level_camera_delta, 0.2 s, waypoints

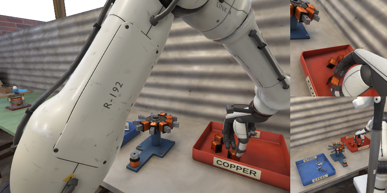R 336 357 555, 0 100 0, 4 0 100, 35, tips 21 39 177, 34 94 178, 9 94 178, -14 58 87, -31 55 81. Base. Camera 414, -1 24 97, 100 3 0

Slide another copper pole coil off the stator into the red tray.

R488461505500498500501t500500500i500499500m500500500r500500502l500500502 B500500500
